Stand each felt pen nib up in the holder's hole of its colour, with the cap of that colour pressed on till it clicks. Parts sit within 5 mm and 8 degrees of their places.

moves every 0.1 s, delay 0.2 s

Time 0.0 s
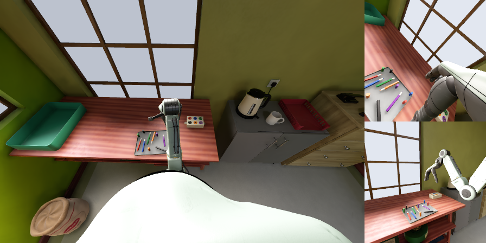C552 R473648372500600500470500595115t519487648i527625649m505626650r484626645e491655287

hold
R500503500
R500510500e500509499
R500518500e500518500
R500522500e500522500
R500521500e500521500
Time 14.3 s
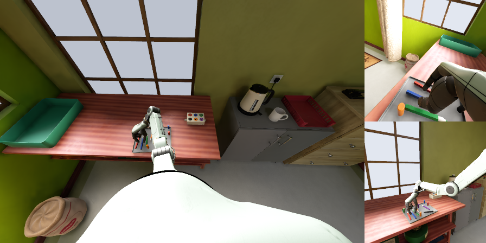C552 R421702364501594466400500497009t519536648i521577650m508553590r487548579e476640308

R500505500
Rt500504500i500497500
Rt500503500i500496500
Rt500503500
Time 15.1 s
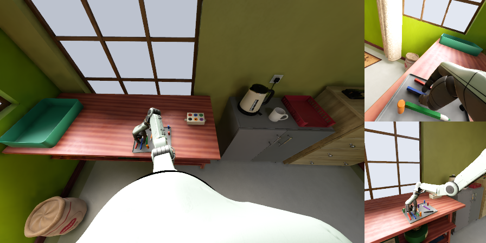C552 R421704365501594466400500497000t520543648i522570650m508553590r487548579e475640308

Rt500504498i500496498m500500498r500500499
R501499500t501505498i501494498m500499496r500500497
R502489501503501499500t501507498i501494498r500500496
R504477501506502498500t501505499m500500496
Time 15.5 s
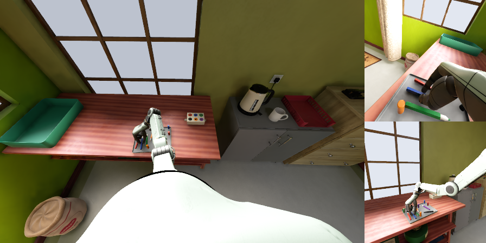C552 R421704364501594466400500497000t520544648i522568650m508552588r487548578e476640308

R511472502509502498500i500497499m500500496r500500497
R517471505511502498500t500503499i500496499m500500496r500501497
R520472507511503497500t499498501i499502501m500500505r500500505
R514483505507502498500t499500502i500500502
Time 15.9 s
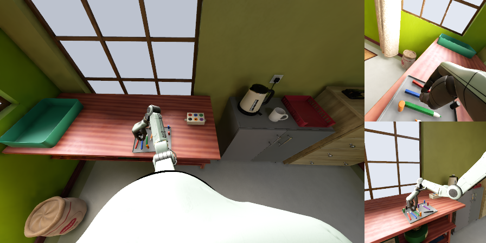C552 R426693367502598479400503501000t520548647i522564649m508552583r487549574e478646301

Ri500499501
Rt500503500i500496500
Rt501504499i501495499r500500499
Rt501509497i502490497m500500498r500500497
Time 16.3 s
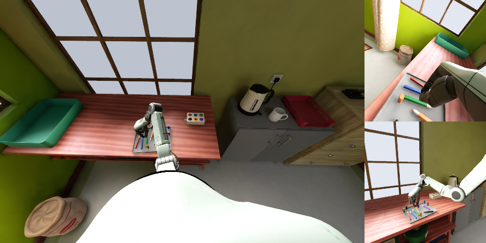C552 R429689368504599485400504503000t519547649i522564651m508552589r487548580e480647299

Rt500507498i501492498m500500496r500500496
Rt500504499i500496499m500500497r500500498
Rt500496500i498508501m500500501r500500501
Rt500488499i498514500m500500503r500500503
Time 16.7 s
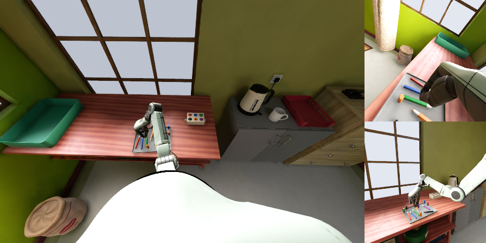C552 R429689368504599485400504503000t519548649i522562650m508552586r487548576e480647299

Rt501488500i498516501m500500503
Ri498514500m500500502
Rt500496500i499505499
hold
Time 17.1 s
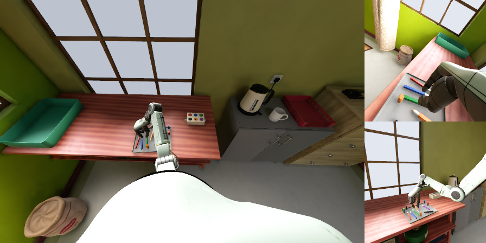C552 R429689368504599485400504503010t520536649i520577651m508552589r487548579e480647299

hold
hold
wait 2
R496493498497498501500t500502500i500498500
R491489496494495501500t500503499i500496499m500500499
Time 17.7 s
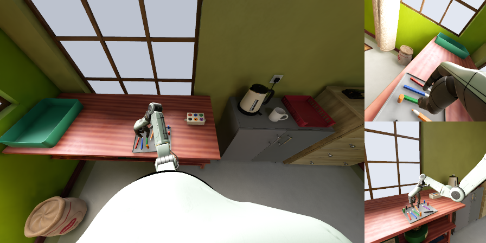C552 R429688368504599484400504502011t519535648i520577650m508552590r487548579e480647299

R486495495493493501500t500501500i500499500m499500500
R484505494492493501500t500502500i500498500
R487514495492494501500t501505499i501495499m500500498r500500498
R492518497492494501500t500499500i500501500m501500500r500500501
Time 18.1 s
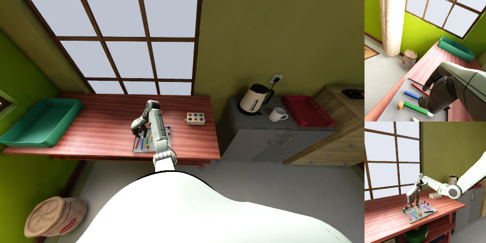C552 R424687365504597475400502493008t519537648i521575650m507552589r487548579e476642305

R496514499494495501500m500500501r500500501
R499508500497497501500t499497501
R500504500t500499501
R500502500500500500500
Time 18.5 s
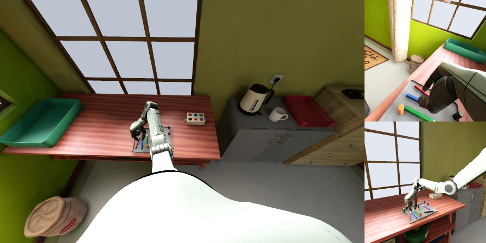C552 R422693364505594466401500486008t519537648i521575650m508552590r487548580e474637310

hold
hold
hold
R500507500500501500500
R500514500
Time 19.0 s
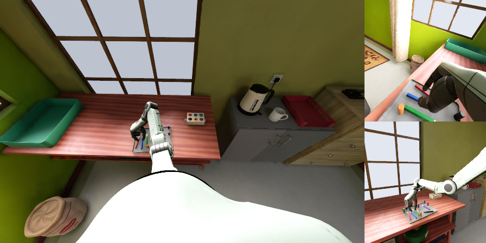C552 R422694364505594466401500486008t519537649i521576650m508552590r487548580e474637311

R501517500500501500500
R500517501
R500515501500501500500
R500511500t500503500i500499500
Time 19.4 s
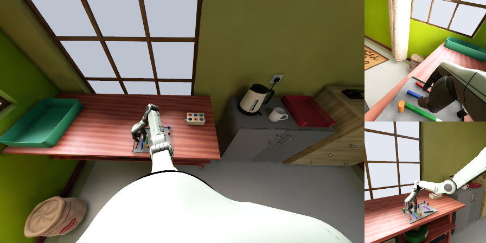C552 R422702364504594466401500487008t519537649i521576650m508552590r487548580e474637311

R500507500t500506500i500496500
R500505500t500506500
Rt500506500i500496500
Rt500505499i501496500
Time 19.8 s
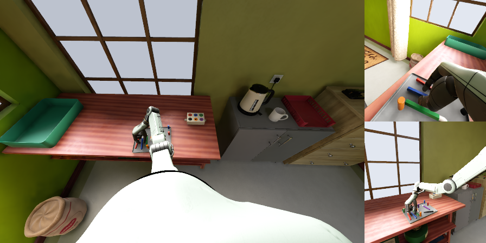C552 R422704364504594466401500488002t520541649i521573650m508552590r487548580e474636312

Rt499506499i500496500
Rt499505500
Rt499503499i500497499m500500499r500500499
R500501500t500506498i501494498m500500497r500500497
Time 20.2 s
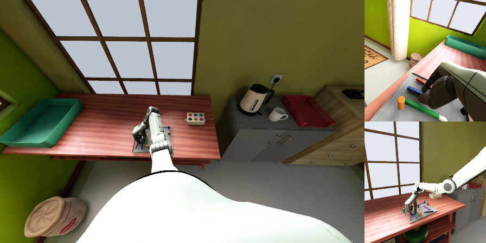C552 R422704365504594466401500488000t520545649i521570651m508552590r487548580e474636312

Rm500499496r500500496
Rt500508498i501493498m500500496
Rm500500496r500500497
R500498500i501493498r500501497
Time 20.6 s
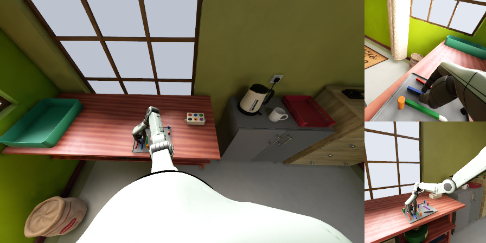C552 R422705365504594466401500488000t520545649i522569650m508552586r487548576e474636312

R500496500m500500497
R500493500
R500491500
R500491500
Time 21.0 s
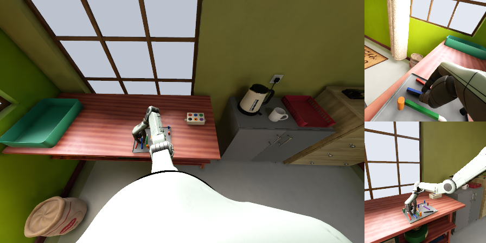C552 R422703364504594466401500488000t519546649i522569650m508552583r487549573e474636311

R500493500
R500496500
hold
hold
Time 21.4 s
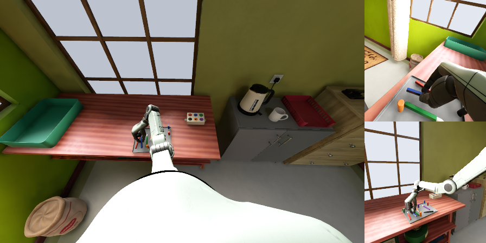C552 R422700365504594466401500488000t519546649i522568650m508552582r487549573e474637311

R502488500503501500500t502507498r500500499
R505476502506502500500
R511472504509503499500
R517472507511503499500
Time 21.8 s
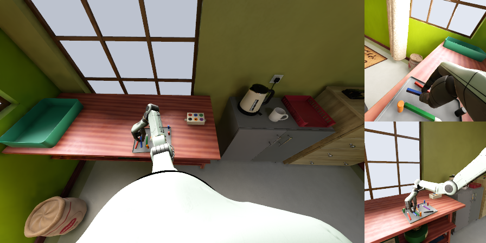C552 R423693366504596472401501490000t520547649i522568650m508552582r487549572e475640308

R523472510513503499500
R531474515514505499500
R536477518515505498500
R540482520516505498500
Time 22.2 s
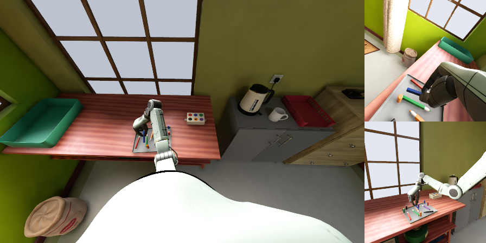C552 R433683371504599490400503496000t520547649i522568650m508552582r487549572e481646302

R541485521517505498500
R541489521517505498500
R541492522517505498500t500504499i501496499m500500499
R542494522517505498500t499498501i499503501m500500506r500499506
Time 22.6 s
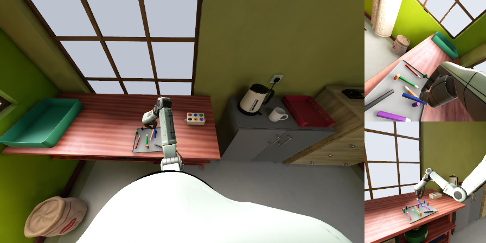C552 R453675382507598518400506506000t520550648i522565649m508552582r487549572e488650297

R529496515511503499500t499501501i500500501m500500508r500499507
Ri500498501
R500500501i501496500
Rt500503499i500498499
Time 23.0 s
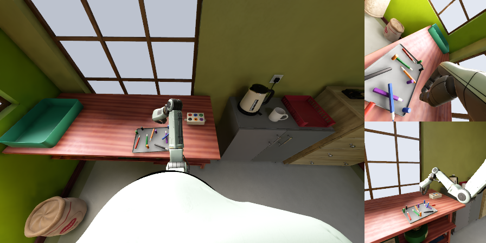C552 R463673388508595530401505511000t519549649i522567651m508552589r487548579e492652294

Rt501507498i501493498m500500498r500500499
Rt500505498i500496498m500500496r500500497
Rr500500496
R500500500
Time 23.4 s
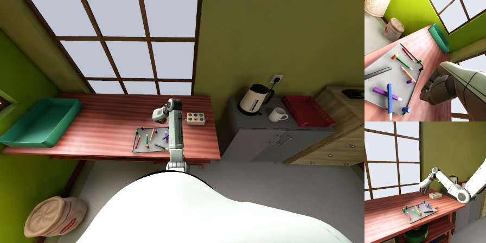C552 R463674388509595530401506511000t520550649i522565650m508552588r487548578e492652294

Rt500498500i500501500m500499500r499500500
Rt500489500i499508500m500500503r500500503
Rt500485500i498512500m500500504r500500504
hold
